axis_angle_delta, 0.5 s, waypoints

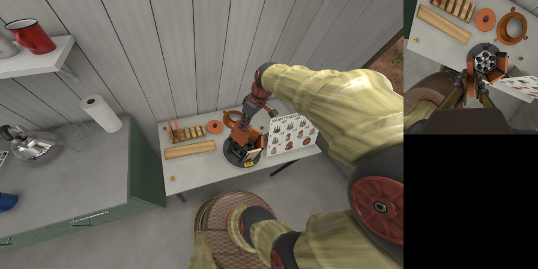R 446 -7 384, 1 2 -100, 70 -71 -1, 14. Base. Camera 44 193 924, 54 1 -84, 3 -100 0

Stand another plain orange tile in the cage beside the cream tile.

position: -0.9 -2.3 -4.9; rotation: -0.26 0.19 0.95 2.0; gripper: 0.7
base: 0.0 0.0 0.0
